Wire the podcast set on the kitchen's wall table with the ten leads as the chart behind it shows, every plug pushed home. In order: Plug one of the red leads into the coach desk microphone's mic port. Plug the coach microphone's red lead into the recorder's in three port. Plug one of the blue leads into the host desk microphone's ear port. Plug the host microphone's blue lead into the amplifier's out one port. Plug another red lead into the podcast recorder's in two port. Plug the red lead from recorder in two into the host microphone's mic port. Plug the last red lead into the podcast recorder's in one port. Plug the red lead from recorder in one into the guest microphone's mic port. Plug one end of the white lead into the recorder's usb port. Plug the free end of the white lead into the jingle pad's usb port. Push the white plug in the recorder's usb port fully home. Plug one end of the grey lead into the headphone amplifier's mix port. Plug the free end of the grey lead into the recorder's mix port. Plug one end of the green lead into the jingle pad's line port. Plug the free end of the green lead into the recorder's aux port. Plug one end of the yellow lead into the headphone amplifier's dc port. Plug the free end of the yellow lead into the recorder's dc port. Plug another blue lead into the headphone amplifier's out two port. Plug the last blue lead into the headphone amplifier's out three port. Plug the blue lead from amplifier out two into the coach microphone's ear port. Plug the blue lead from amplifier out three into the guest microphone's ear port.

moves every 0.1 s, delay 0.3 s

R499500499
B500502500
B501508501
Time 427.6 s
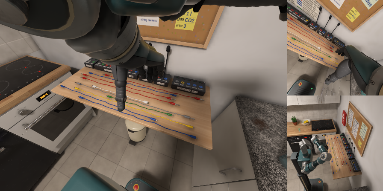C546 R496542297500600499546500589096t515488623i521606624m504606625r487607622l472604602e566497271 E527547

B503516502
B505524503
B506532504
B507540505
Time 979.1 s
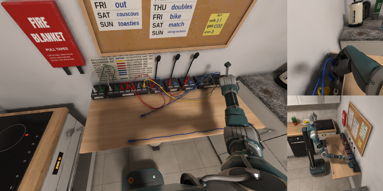C551 R639631399491565576599499513003t515533624i516558626m506544574r490540566l479539560e593604279 E493552

Rt502515496i502490495m500500497r500500497l501500497
Rt501515495i502489495m500500497
Rt501514496i502488496m500500497r500500497l501501497
Rm500500497r500500497
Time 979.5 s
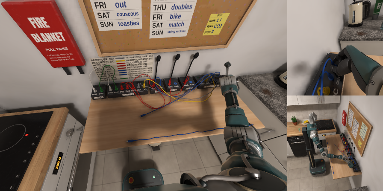C551 R639631399491565576599499513002t515533624i516556625m506544573r490540565l478539559e593604279 E493552

Ri502487495m500500497l500500498
Rm500500497r500500497l500500498
R499500499t503520493i504480491m500500497l500500498
R498503499t504528488i506473486m500500497r500501497l500501498
R498506498t504529487m500500497l500501498
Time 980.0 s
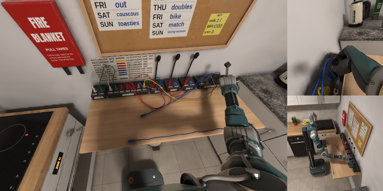C551 R639631399491565576599499513000t515534624i516556625m506544568r490540560l479540555e593604279 E493552

R498508498t503529487i506472485m500500497l500501498
R498510498r500501499
R498512499m500501498
R498513499
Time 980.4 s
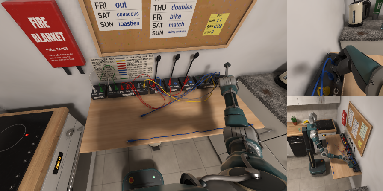C551 R639632399491564576599498513000t516536624i516556625m507544565r490541558l478541552e593604280 E493552

Rr499501499
R498509498
R498504499
R499501499
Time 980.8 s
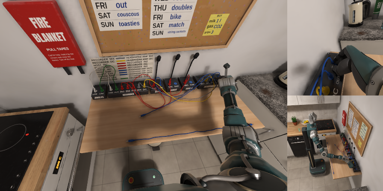C551 R640632400492564577599498513000t517536624i516556625m507545563r490542557l478541551e592605281 E493552

hold
hold
R498503498
R498505498500500499500
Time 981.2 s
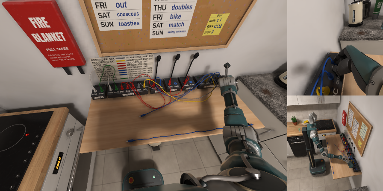C551 R640632399491564576599499513000t516535624i516556625m507545563r490542556l478541551e592604280 E493552

R498508498
R497511498499500499500
R497514498
R497516499
